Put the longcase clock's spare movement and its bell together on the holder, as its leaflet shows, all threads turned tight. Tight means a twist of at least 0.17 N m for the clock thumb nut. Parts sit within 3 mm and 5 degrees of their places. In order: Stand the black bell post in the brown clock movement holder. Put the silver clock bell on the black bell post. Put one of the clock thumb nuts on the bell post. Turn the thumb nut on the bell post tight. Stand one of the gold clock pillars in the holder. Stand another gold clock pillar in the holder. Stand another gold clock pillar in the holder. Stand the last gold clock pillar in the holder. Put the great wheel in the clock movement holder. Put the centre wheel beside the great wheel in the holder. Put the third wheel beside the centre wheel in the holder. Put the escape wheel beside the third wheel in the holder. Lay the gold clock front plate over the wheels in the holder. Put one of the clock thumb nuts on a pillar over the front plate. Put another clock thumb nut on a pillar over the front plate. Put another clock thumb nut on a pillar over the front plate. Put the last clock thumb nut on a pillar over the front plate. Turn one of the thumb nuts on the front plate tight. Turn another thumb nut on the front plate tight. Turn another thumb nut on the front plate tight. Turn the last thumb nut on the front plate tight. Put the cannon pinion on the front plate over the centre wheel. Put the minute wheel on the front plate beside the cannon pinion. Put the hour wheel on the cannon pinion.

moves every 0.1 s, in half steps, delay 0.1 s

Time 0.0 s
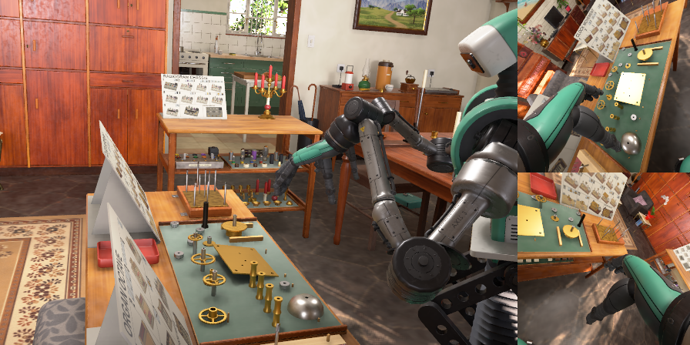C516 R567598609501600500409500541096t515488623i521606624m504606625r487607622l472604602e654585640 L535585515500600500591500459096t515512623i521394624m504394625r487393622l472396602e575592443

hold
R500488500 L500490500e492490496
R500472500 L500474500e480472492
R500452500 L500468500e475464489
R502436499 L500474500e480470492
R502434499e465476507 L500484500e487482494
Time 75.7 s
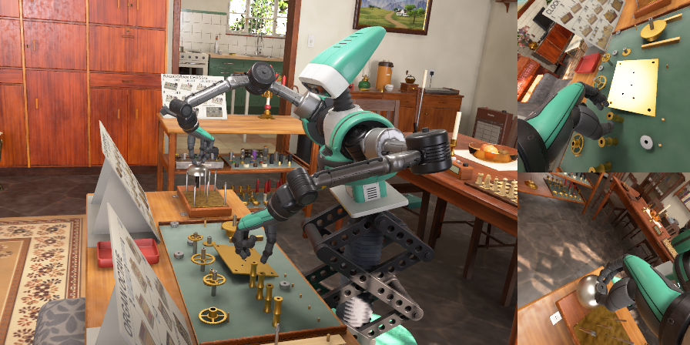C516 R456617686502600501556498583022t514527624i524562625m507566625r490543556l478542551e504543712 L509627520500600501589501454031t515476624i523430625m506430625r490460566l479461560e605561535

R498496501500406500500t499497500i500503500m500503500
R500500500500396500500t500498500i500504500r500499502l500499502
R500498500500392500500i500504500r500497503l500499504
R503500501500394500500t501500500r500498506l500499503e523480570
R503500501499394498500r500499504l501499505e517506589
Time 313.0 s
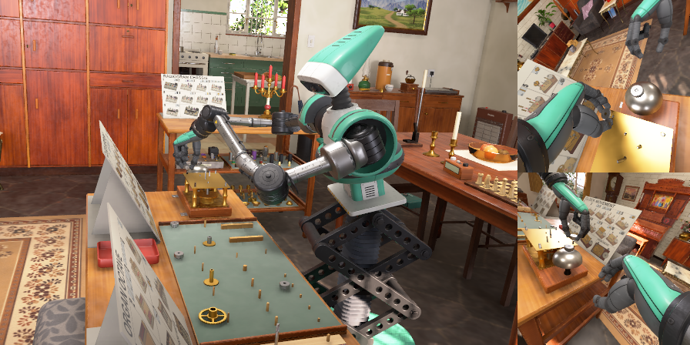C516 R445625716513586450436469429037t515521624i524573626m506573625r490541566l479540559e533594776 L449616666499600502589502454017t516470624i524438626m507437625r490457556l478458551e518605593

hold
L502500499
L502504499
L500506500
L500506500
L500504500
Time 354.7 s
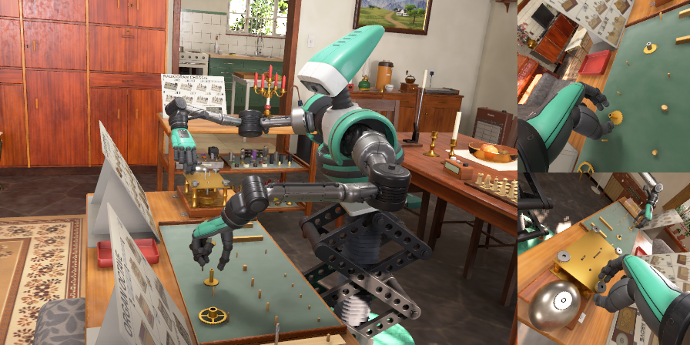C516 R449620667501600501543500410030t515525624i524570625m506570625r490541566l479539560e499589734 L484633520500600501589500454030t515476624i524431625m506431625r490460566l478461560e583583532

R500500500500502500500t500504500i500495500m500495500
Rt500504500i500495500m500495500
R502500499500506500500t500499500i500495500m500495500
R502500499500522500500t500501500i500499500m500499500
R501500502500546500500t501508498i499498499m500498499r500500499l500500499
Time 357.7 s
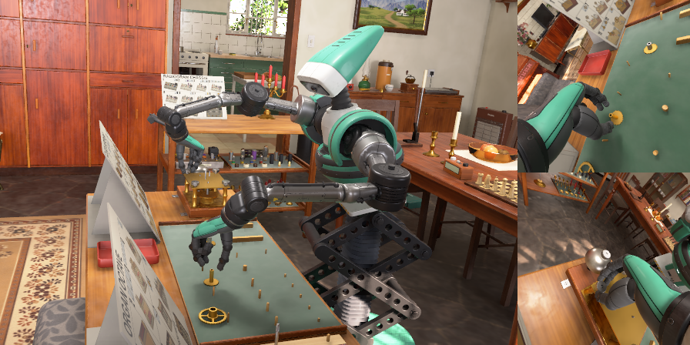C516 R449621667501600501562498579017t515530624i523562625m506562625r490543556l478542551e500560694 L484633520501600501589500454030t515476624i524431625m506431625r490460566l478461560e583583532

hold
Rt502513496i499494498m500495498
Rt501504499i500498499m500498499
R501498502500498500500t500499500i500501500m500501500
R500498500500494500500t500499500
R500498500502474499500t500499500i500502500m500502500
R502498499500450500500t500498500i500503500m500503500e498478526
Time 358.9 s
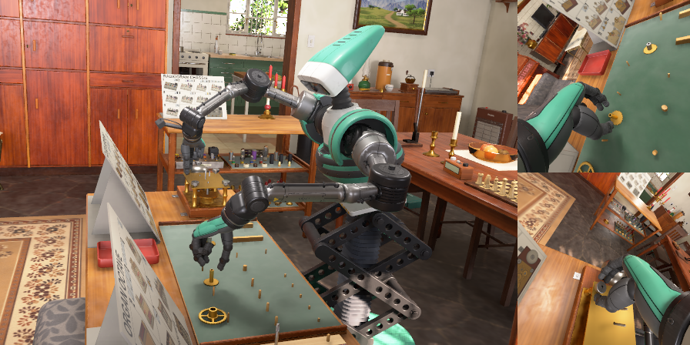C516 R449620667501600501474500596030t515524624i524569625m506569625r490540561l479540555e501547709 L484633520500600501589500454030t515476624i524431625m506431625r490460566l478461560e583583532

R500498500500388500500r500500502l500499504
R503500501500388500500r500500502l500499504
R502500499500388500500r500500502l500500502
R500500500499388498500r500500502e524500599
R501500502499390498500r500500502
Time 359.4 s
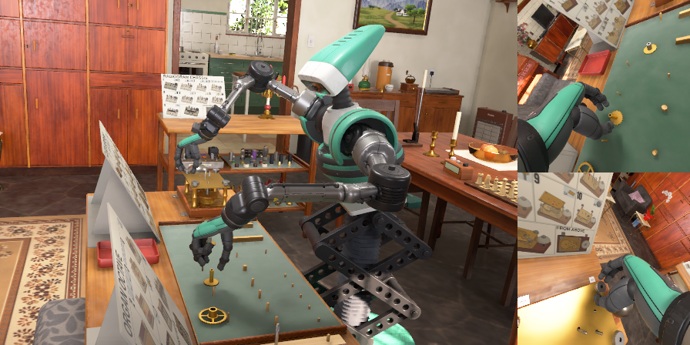C516 R449620666501600501404501528030t515524624i524569625m506569625r490540565l478539559e505543733 L484633520500600501589500454030t515476624i524431625m506431625r490460566l478461560e583583532

R501500502497390499500e528518592
R501498502497390499500
R501500502498400501500
R499502503497412499500
R496502501497418499500
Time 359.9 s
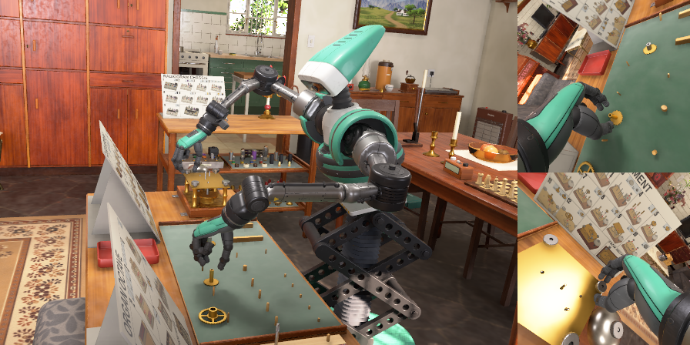C516 R450620666500600502416501446030t515524624i524569625m506569625r490540566l478539559e510548749 L484633520500600501589500454030t515476624i524431625m506431625r490460566l478461560e583583532

R496500501497418499500e494570525
R499500503497418499500
R499502504499412496500
R498502501499404496500
R499502498499398496500
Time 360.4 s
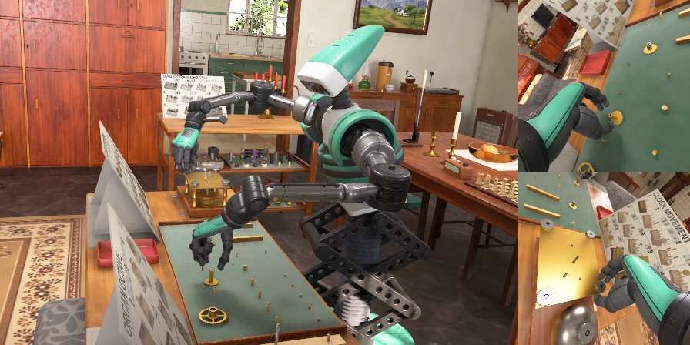C516 R449620667500600502485502401030t515524624i524569625m506569625r490540566l478539559e506566751 L484633520500600501589500454030t515476624i524431625m506431625r490460566l478461560e583583532

R501500497499392498500e457530421
R502500499499388498500
R502500499499386498500
R502502499501386497500e468504363
R501500497502386499500
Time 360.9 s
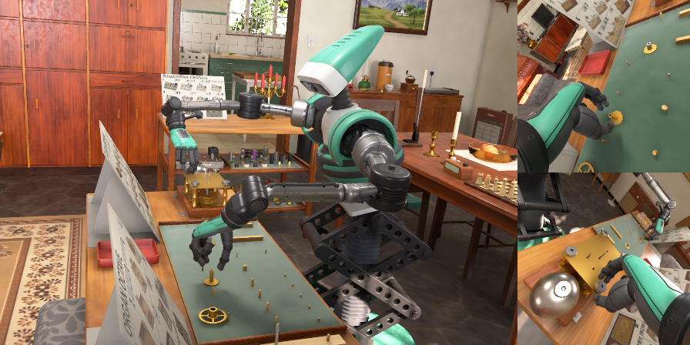C516 R449620667500600500575500434030t515524624i524569625m506569625r490540566l478539559e496571726 L484633520501600501589500454030t515476624i524431625m506431625r490460566l478461560e583583532

R501498497502402499500
R504498499504434499500
R504500501504458499500e506486435
R503500501504468499500e511474444
R499496503503474501500e512474452
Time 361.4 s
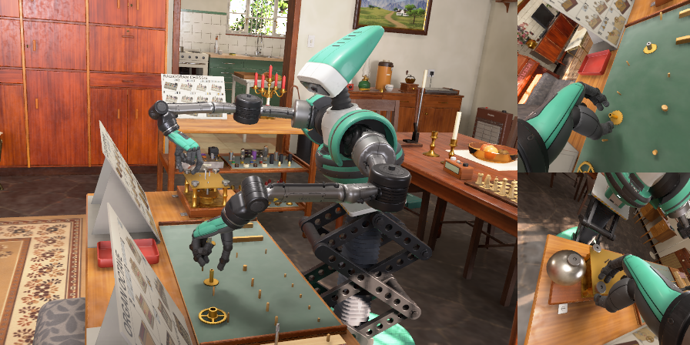C516 R450620667502600500599498486030t515524624i524569625m506569625r490540566l478539559e496569702 L484633520500600501589500454030t515476624i524431625m506431625r490460566l478461560e583583532

hold
R500498500501496502500
hold
hold
Rt500504500i500497500m500497500
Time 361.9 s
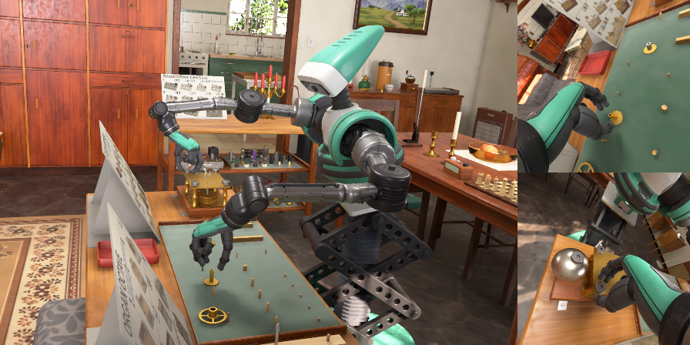C516 R449620667501600501600499492030t515524624i524569625m506569625r490540566l478539559e497567700 L484633520500600501589500454030t515476624i524431625m506431625r490460566l478461560e583583532

Rt500505500i500496500m500495500
Rt500505500i500496500
R501498502500502500500t500505500i500496500m500495500
Rt500499500i500496500m500495500
R500500500500506500500i500496500m500495500
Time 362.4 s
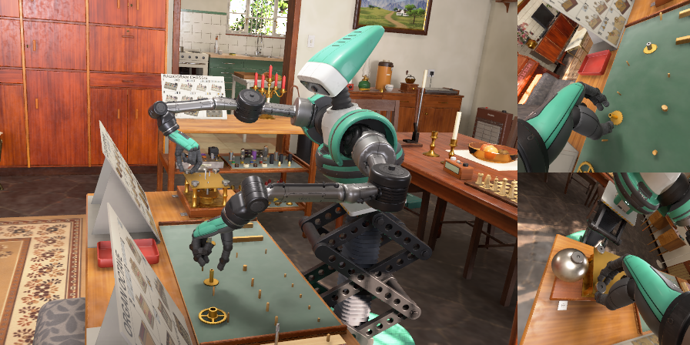C516 R449620667501600501600499491020t514528625i524564625m506563625r490540566l478539559e497567700 L484633520500600501589500454030t515476624i524431625m506431625r490460566l478461560e583583532

R500500500500524500500t501502500i500501500m500499500
R500502500500548500500t501510498i499498499m500497498r500500499e492498564
R499502503500578500500t502516496i499494498m500495497r500500497l501500497
R501502502500600500500t502519494i499491497m500492496
R501498502498612501500t502517495r500500497
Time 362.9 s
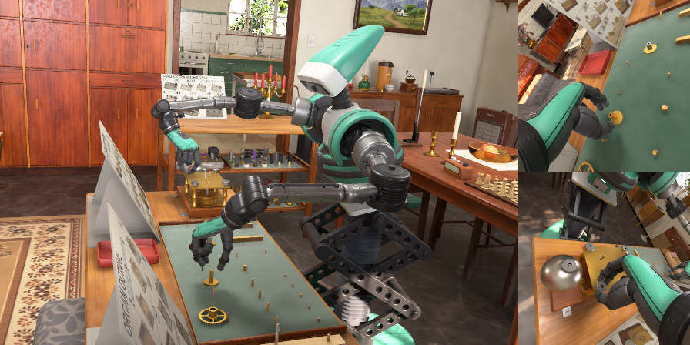C516 R449621667501600502588500452017t514530624i524562625m506562625r490540564l479539558e496566712 L484633520500600501589500454030t515476624i524431625m506431625r490460566l478461560e583583532

R501498502498614501500r500500497l501500498
R501498502498614501500t503516495l500500498
R503498501498614501500r500500497l500500498
R503498501497610503500t504517495l500500498e548454583
R503498501497606503500r500501497l500501498
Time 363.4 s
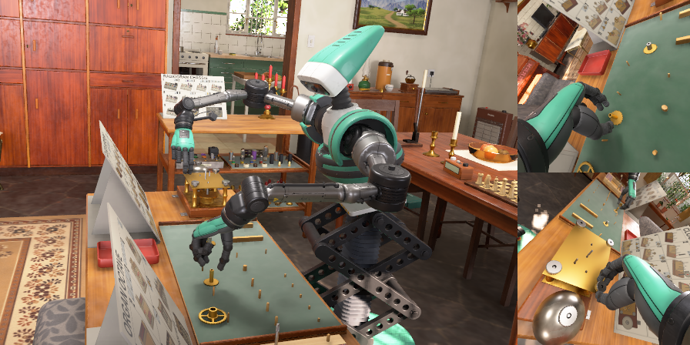C516 R449621667502600502506502400017t513530624i524562625m506562625r490540560l479539554e503561744 L484633520500600501589500454030t515476624i524431625m506431625r490460566l478461560e583583532

R503498501499596503500e538424521
R502500499498586501500
R502500499500578500500r499501499l500501498e529394455
R502498499501572502500
R503498501501566502500e526410426
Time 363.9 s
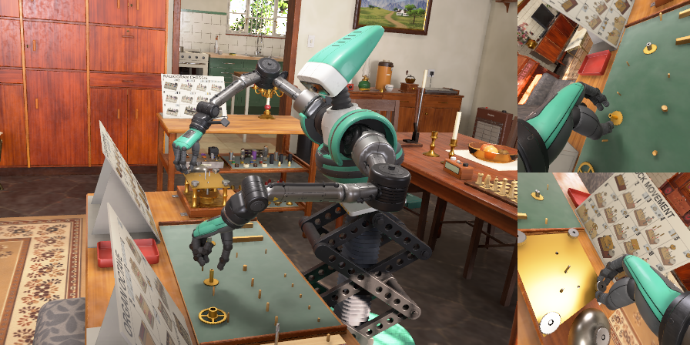C516 R450621666502600501429502430017t514530624i524562625m506562625r490541557l478541551e513535742 L484633520500600501589500454030t515476624i524431625m506431625r490460566l478461560e583583532

R503498501501564502500r500501499l500501499e516450446
R501500502502568499500e503476459
R500500500502582499500e489498468
R500500500501594502500e472522473
R500500500501604504500e457544472
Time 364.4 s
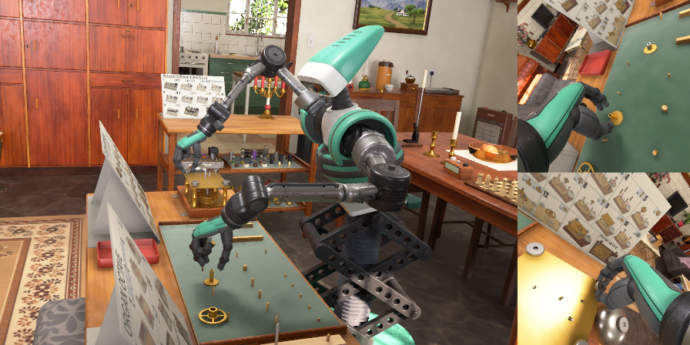C516 R450621667502600500400502490017t514531624i524562625m506562625r490542556l478542550e513530733 L484633520500600501589500454030t515476624i524431625m506431625r490460566l478461560e583583532

R500498500503610501500e449558460
R500500500502614499500
R500500500502614499500
R499498498503614501500e467548418
R500498500503614501500e462572430
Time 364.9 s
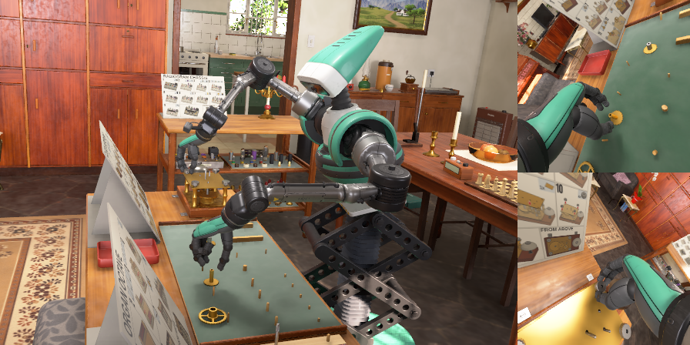C516 R449621667501600500438501578017t514530624i524562625m506562625r490542556l478542550e503542717 L484633520500600501589500454030t515476624i524431625m506431625r490460566l478461560e583583532

R501500502502614499500
R501500502502614499500e486552425
R500498500502614499500
R500498500500610500500
R501500502500594500500e501538447
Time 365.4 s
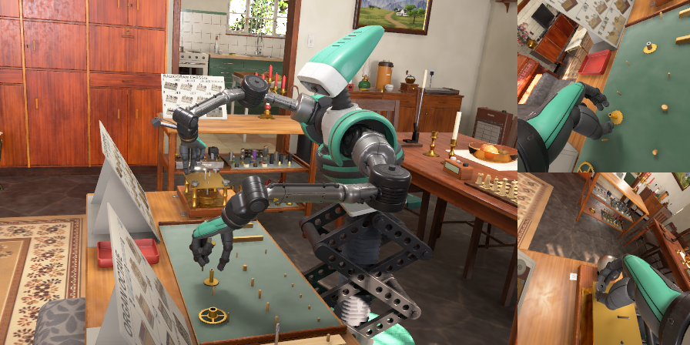C516 R449621667501600501524499597017t514530624i524562625m506562625r490542556l478542550e499554703 L484633520500600501589500454030t515476624i524431625m506431625r490460566l478461560e583583532

R501500502500570500500e509512451
R500498500503538501500
R501498502500514500500
Rt504514496i498493498m499494498r500501500
R501498502500500500500t504512497i499494499m499495499
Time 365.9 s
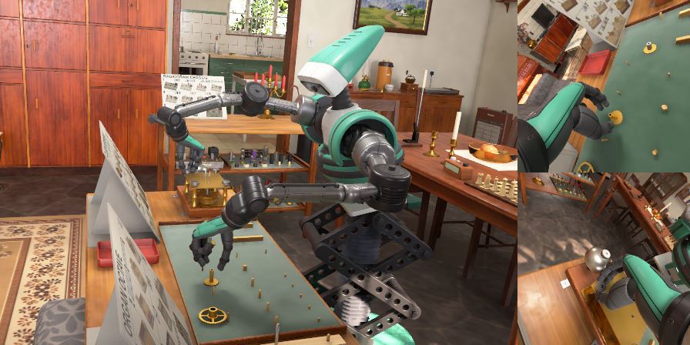C516 R449621667501600500562499578017t515530624i524562625m506562625r490542556l478542550e500560694 L484633520500600501589500454030t515476624i524431625m506431625r490460566l478461560e583583532

Rt503510498i499495499m500496499
Rt500503499i500498499m501499499
Rt499500500i500500499m501501500r500499500
R501500502500498500500t499499500i500501500m500502500
R500500500500494500500t500499500i500502500m500502500
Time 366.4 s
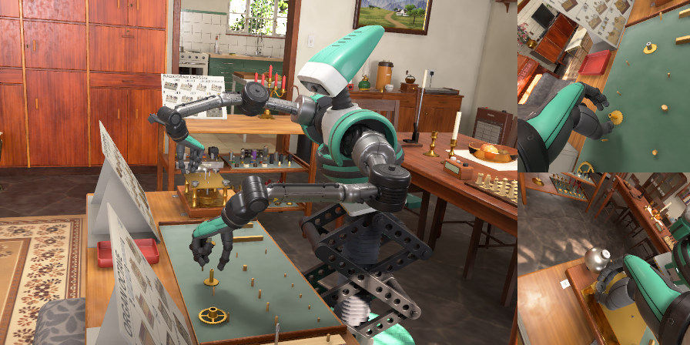C516 R449621667501600501562499579020t515528625i524563625m507562625r490542556l478542550e500560694 L484633520500600501589500454030t515476624i524431625m506431625r490460566l478461560e583583532

R500498500500476500500t500498500i500503500m500503500e498492513
R500498500500450500500t500496500i500505500m500505500r500500501l500499501
R500498500500422500500t500497499r500499502l500499503
R500498500500400500500m500503500r500499506l501497504
R502498499500390500500i500501500r500499504l501498505
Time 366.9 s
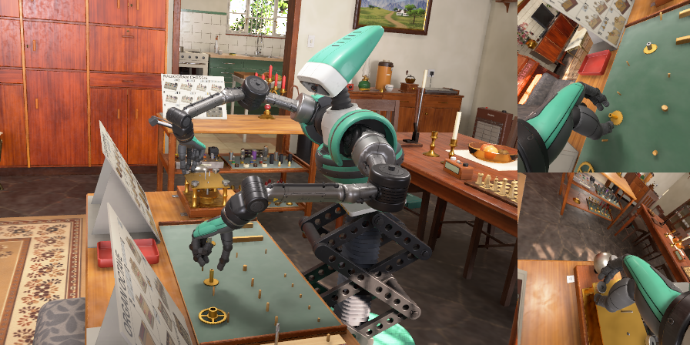C516 R449621667501600501514499599029t515524624i524568625m506568625r490541559l478540553e500552701 L484633520500600501589500454030t515476624i524431625m506431625r490460566l478461560e583583532

R503498501499388498500m500501500l501499503e508456575
R503498501499388498500r500500502e507470584
R500500500500388500500l500500502
R500498500500388500500t500500501r500500502
R503500501500388500500r500500502l500500502e522486598
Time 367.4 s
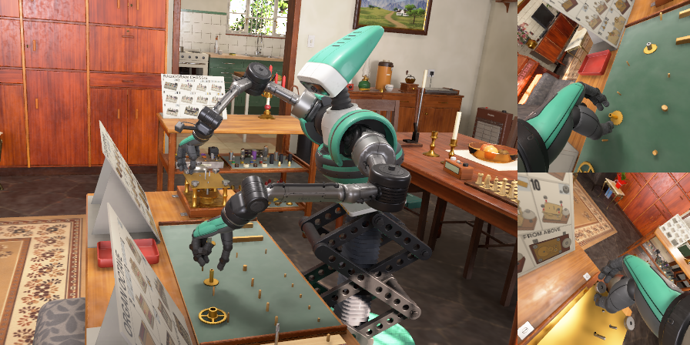C516 R449621667501600501423500564030t515524624i524569625m506569625r490541563l478539557e502544723 L484633520500600501589500454030t515476624i524431625m506431625r490460566l478461560e583583532

R503500501500388500500r500500502
R503500501499388498500r500500502l501500502e528508598
R501502502499390498500r500500502
R501502502497392499500l500500501e527526582
R499500503497400499500
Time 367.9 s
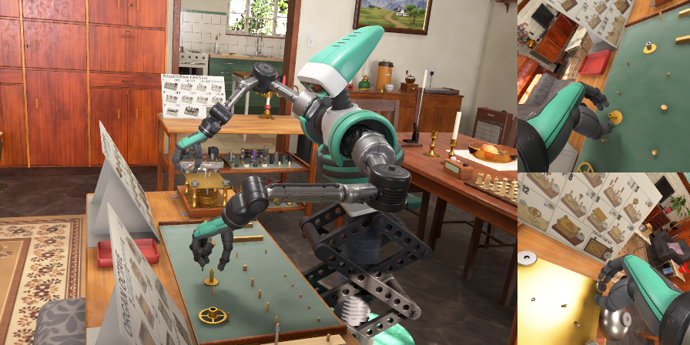C516 R450621666501600502402502479030t515524625i524569625m506569625r490540566l479539560e507545743 L484633520501600501589500454030t515476624i524431625m506431625r490460566l478461560e583583532

R499498503497410499500
R498500501497418499500
R497502499497420499500e493566523
R498502501497420499500e486584515
R499502503499414496500e477590495
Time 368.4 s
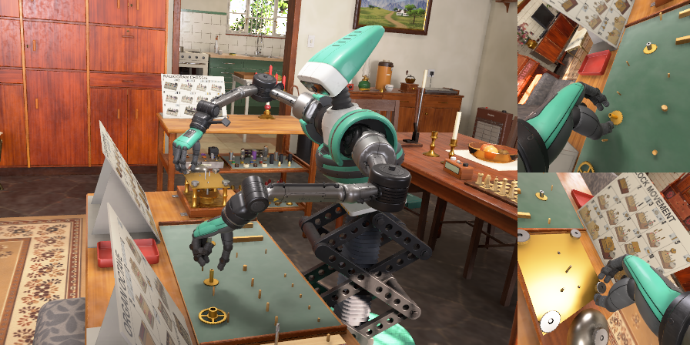C516 R450620666500600502447501415030t515524625i524569625m506569625r490540566l478539560e509556754 L484633520500600501589500454030t515476624i524431625m506431625r490460566l478461560e583583532

R499502503499404496500
R500502500499396498500
R502502499499390498500
R502502499499386498500e456516397
R501500497499386498500
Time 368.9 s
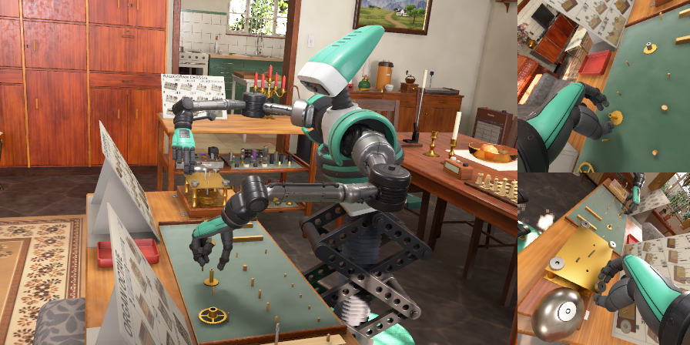C516 R449620667500600501533501406030t515524625i524569625m506569625r490540566l478539560e501572744 L484633520500600501589500454030t515476624i524431625m506431625r490460566l478461560e583583532

R501498497502386499500e468492363
R502500499502386499500
R502498499502402499500
R504500499504434499500e502490403
R502500499504458499500e508480428
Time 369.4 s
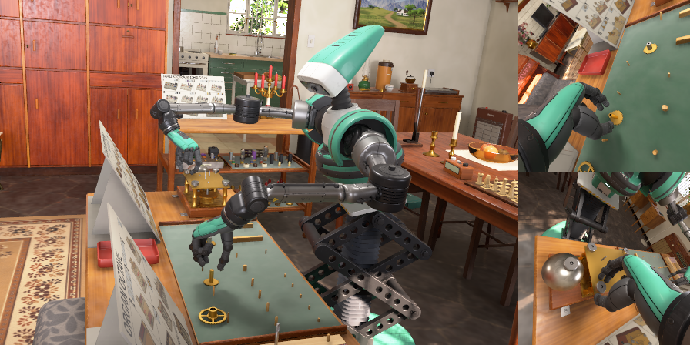C516 R449621667501600499596499471030t515524625i524569625m506569625r490540566l478539560e495572712 L484633520501600501589500454030t515476624i524431625m506431625r490460566l478461560e583583532

R501498502504468501500e508472442
R500496500503474501500e510476455
R498496501501486502500
hold
hold
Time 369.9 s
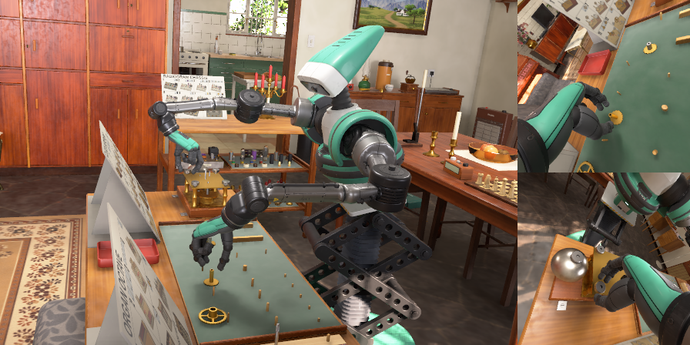C516 R449620666501600500600499492030t515524625i524569625m506569625r490540566l478539560e497567699 L484633520500600501589500454030t515476624i524431625m506431625r490460566l478461560e583583532

R501498502
hold
hold
Rt500506500i500497500m500496500
Ri500496500m500495500
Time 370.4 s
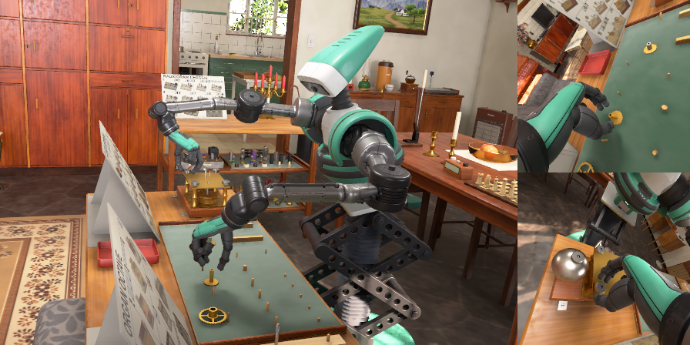C516 R449620667501600501600499492030t515524625i524569625m506569625r490540566l478539560e497567700 L484633520500600501589500454030t515476624i524431625m506431625r490460566l478461560e583583532

Rt500506500i500496500m500495500
Rt500501499i500496500m500495500
R502500499500502500500i500496500m500495500
R502500499500506500500i500496501m500499500
R500500500500524500500i500496500m500501500
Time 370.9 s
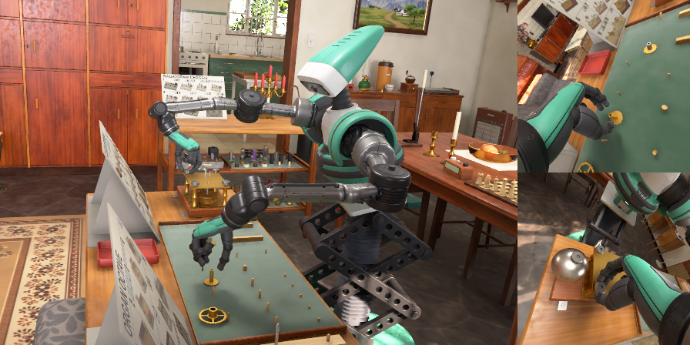C516 R449620667501600501600499491020t515527624i524562625m507562626r490540566l478539560e497567700 L484633520500600501589500454030t515476624i524431625m506431625r490460566l478461560e583583532

R500502500500548500500t501505499i499499499m500497499e491496562
R499502503500578500500t501511498i499497498m500494498r500500497l501500498
R499500503500600500500
R501498502498612501500t502511498i499495499m499494498r500500497l501500497e515494649
R501498502498614501500t502512497i499494498m499493497r500500497l501500497
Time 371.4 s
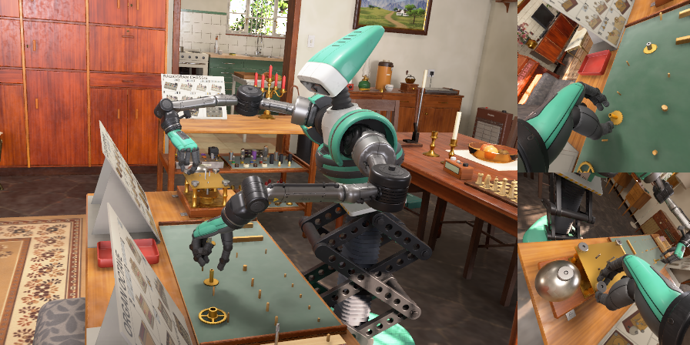C516 R449621667501600502569501428017t514529624i524562625m506562626r490540563l479539558e497564726 L484633520500600501589500454030t515476624i524431625m506431625r490460566l478461560e583583532

R501498502499614503500t503513496m499492497e539480624
R500500500499612503500t503515496i498493498r500500497l500500498
R503500501498610501500t502515495i498492497m500491496r500500497l500500498e547454579
R503498501498606501500l500500498
R503500501499594503500r500501497l500501498e539424523
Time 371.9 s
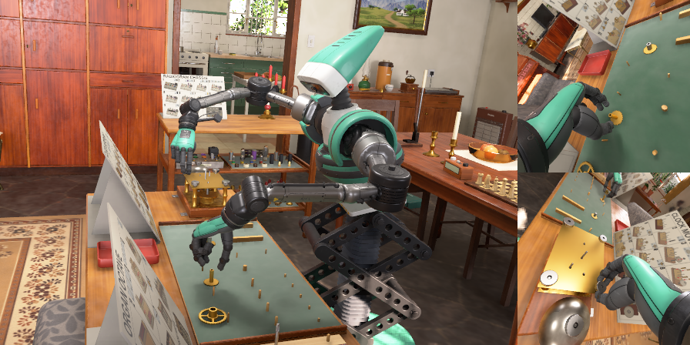C516 R450621666502600502478502402017t514530624i524562625m506562625r491540559l479539554e507555750 L484633520500600501589500454030t515476624i524431625m506431625r490460566l478461560e583583532

R502500499499584503500
R502498499501578502500e529398461
R501498502501574502500i499493498r499501499l500501499
R501498502501572502500e527404422
R501498502502570499500e518436433
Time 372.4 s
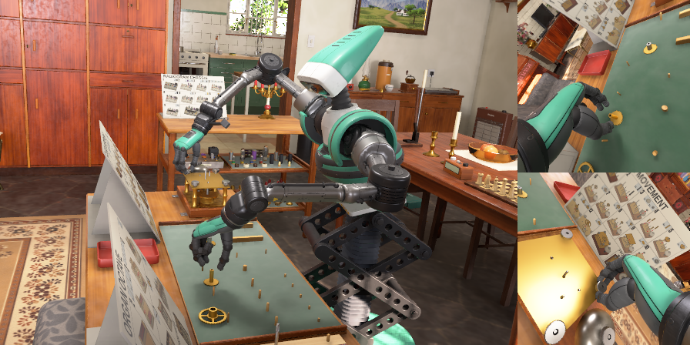C516 R450621666501600500424501435017t514530624i524561625m506562625r490542557l479541552e513536744 L484633520501600501589500454030t515476624i524431625m506431625r490460566l478461560e583583532

R501500502502576499500t504515496r500501499l500501499e503470451
R501500502503588501500e485502467
R501500502503598503500e468528473
R500500500503606501500e454552469
R500498500503612501500e451556453
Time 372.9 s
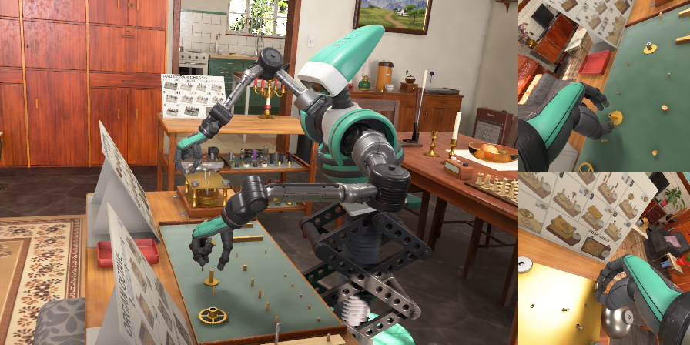C516 R450621667501600500400501505016t515530624i524562625m506562625r490542556l478542551e512531732 L484633520500600501589500454030t515476624i524431625m506431625r490460566l478461560e583583532

R501500502503614501500
R500498500503614501500
R502498499502614499500e466556421
R500500500502614499500e465572432
R501500502501614497500
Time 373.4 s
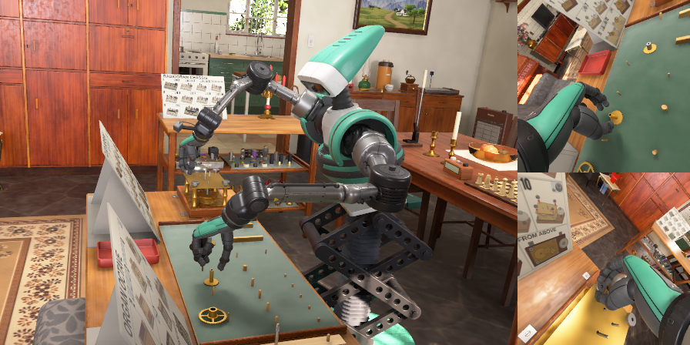C516 R449621667500600500451501587017t515530624i524562625m506562625r490543556l478542551e502543716 L484633520500600501589500454030t515476624i524431625m506431625r490460566l478461560e583583532

R501498502502614499500e487550422
R502500499502614499500
R502498499502604499500e498548437
R501500502501586497500e505534446
R501500502500560500500e507512458
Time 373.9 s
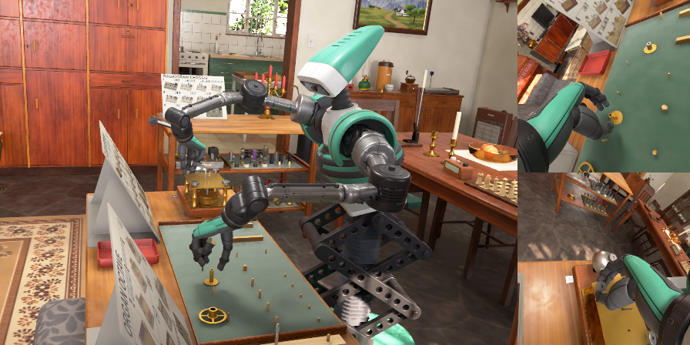C516 R449621667501600501551499586017t515530624i524561625m506561625r490543556l478542551e499559697 L484633520500600501589500454030t515476624i524431625m506431625r490460566l478461560e583583532

R500498500500530500500t501516495m500492497
R500498500500510500500
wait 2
Rt501509498i499495499m500495498
R501498502500498500500t500502500i500499500m500499500
Rt500499500i500501500m500501500
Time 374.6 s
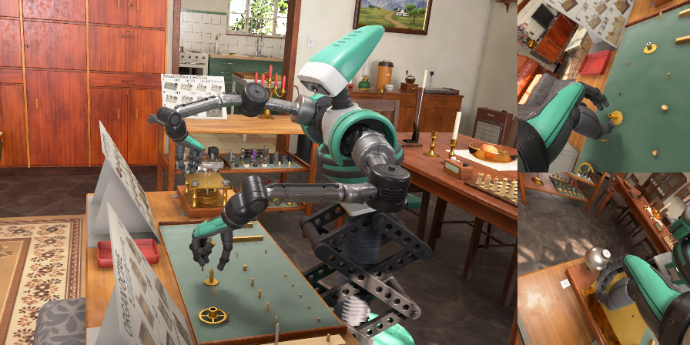C516 R449621667501600501562499578017t515530624i524562625m507562625r490543556l478542551e500560693 L484633520500600501589500454030t515476624i524431625m506431625r490460566l478461560e583584532

R501500502500494500500t500499500i500502500m500502500
R500500500500476500500t500499500i500502500m500502500e499492515
R500498500500450500500t500498500i500503500m500503500
R502496499500422500500t500496500i500505500m500506500r500499502l500499502
R500496500500400500500r500499504l500499503
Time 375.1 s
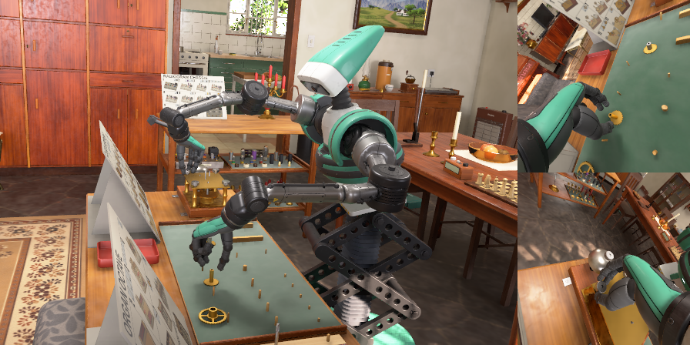C516 R449621667501600501541499591024t515526624i524565625m507565626r490542556l478542551e500555699 L484633520501600501589500454030t515476624i524431625m506431625r490460566l478461560e583584532

R502498499500390500500t500499500r500497505l501498506
R503500501500388500500i499501500r500499506l500499504
R503500501500388500500l500500503e507470584
R500498500500388500500r500501503l500500502
R500498500499388498500r500500502
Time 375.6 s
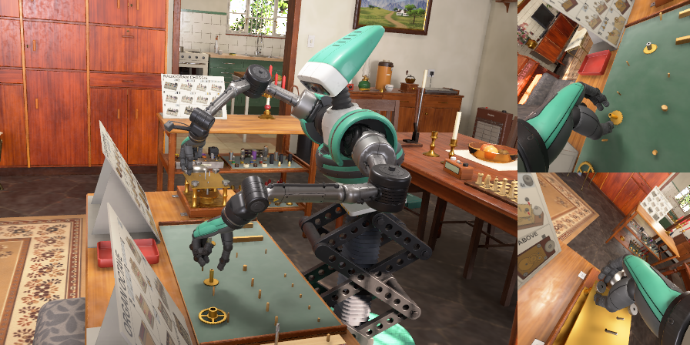C516 R449621667501600501455500589030t515524624i524569625m507570626r490540563l478540557e501546713 L484633520500600501589500454030t515476624i524431625m506431625r490460566l478461560e583584532

R502498499499388498500r500500502e521486596
R503500501500388500500l501500501
R503500501500390500500e528506598
R501502502499390498500
R499500503497390499500l500499501e527528584
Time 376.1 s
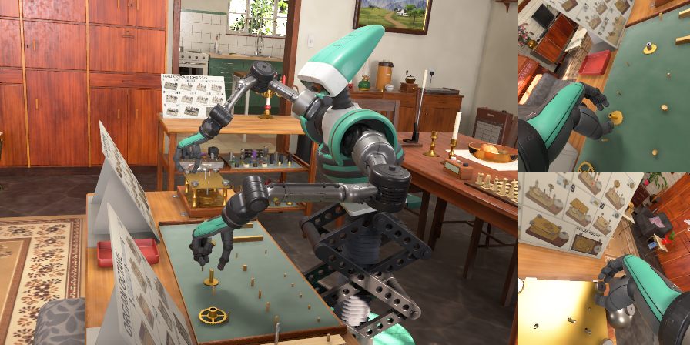C516 R450621666501600502400501499030t515524624i523569625m507570626r490540566l479540559e507545742 L484633520500600501589500454030t515476624i524431625m506431625r490460566l478461560e583584532

R499500503497400499500
R499500503497412499500
R499500503497418499500
R498502501497420499500e495562525
R498502501497420499500e485580511
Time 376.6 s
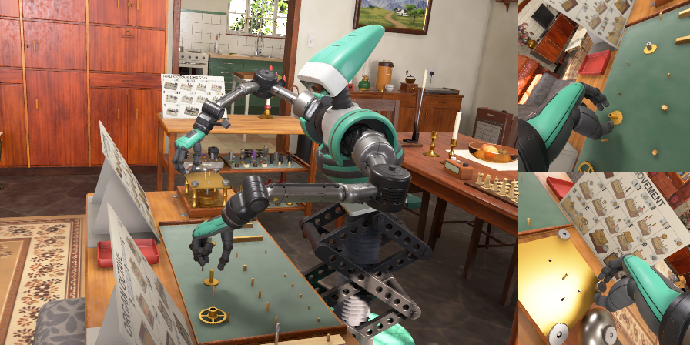C516 R450621666501600502430502429030t515524624i523569625m507570626r490540566l479539560e510553753 L484633520500600501589500454030t515476624i524431625m506431625r490460566l478461560e583583532

R498502501499414496500e477588493
R499502503499404496500
R500502500499394498500
R502500499499390498500
R502500499499388498500e456518399
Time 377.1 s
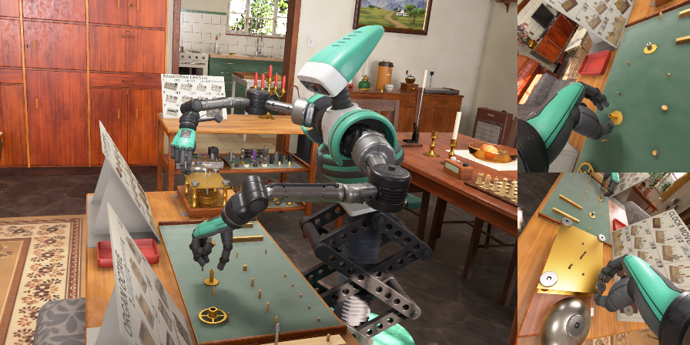C516 R449621667500600501504501400030t515525624i523569625m507570626r490540566l479539560e504570749 L484633520500600501589500454030t515476624i524431625m506431625r490460566l478461560e583583532

R501500497499386498500
R501500497501386497500e470494363
R501500497502386499500
R502496499502402499500
R504498499504432499500e504490402
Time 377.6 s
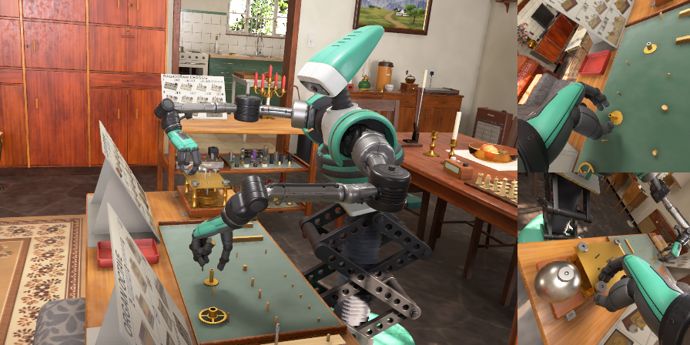C516 R449621667501600499591499458030t515525624i523569625m507570626r490540566l479539560e495572712 L484633520501600501589500454030t515476624i524431625m506431625r490460566l478461560e583583532

R503500501504458501500e506480435
R501500502503468501500e508472447
R500496500503474501500e510474455
R498496501
hold
